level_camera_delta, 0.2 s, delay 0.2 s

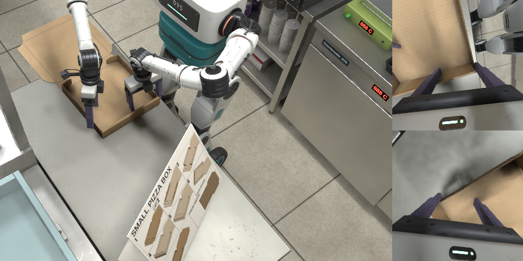R -238 1522 1023, -1 98 -19, 2 19 98, 104. L -45 1510 1086, 7 100 4, 84 -8 54, 106. Base. Camera 2417, 8 84 54, 100 -10 0

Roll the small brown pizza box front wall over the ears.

R505513501498495500499 L499506484499476500497 B500500500
